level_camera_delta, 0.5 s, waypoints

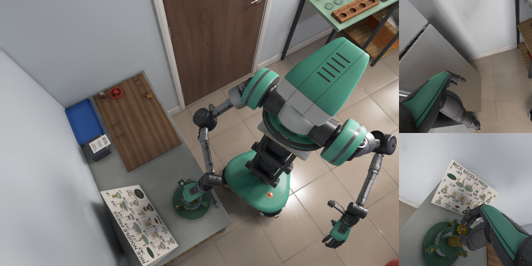R -101 1330 215, -1 100 1, -94 0 -35, 21, tips 15 29 124, 24 66 126, 6 63 125, -10 43 56, -22 41 51. L 571 1488 72, 0 100 1, 49 -1 87, 96, tips 15 12 123, 21 -101 126, 4 -106 126, -13 -107 122, -28 -104 102. Base. Camera 1609, -5 92 39, 100 5 0

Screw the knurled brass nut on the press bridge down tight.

R500501498500419499514t500493500i500505500m500508500r500498504l500499503 L500501499500500500500t500500500i500496499m500500500l500500500 B500500500
